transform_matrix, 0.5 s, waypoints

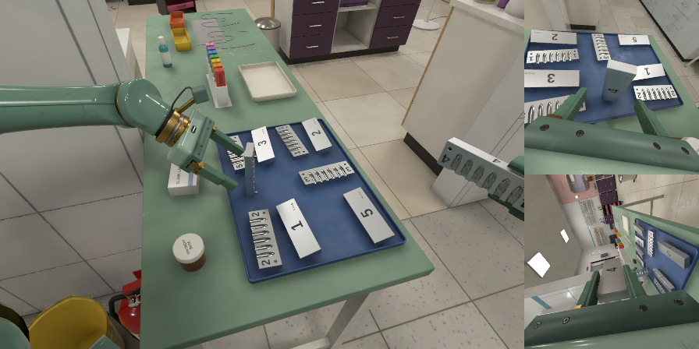R 539 -114 213, 50 86 -9, -5 -7 -100, 40. L 502 288 76, 32 -69 -64, -91 -42 -1, 85. Camera 180 40 473, 60 34 -72, 49 -87 0
right matrix: 0.864 -0.049 0.502 0.539 -0.504 -0.075 0.861 -0.114 -0.005 -0.996 -0.089 0.213; gripper: 0.040
left matrix: 0.263 -0.909 0.323 0.502 -0.587 -0.417 -0.694 0.288 0.766 -0.007 -0.643 0.076; gripper: 0.085

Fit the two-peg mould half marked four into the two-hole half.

right matrix: 0.864 -0.049 0.502 0.539 -0.504 -0.072 0.861 -0.114 -0.005 -0.996 -0.087 0.213; gripper: 0.030
left matrix: 0.264 -0.913 0.312 0.510 -0.586 -0.409 -0.700 0.269 0.767 0.002 -0.642 0.061; gripper: 0.054
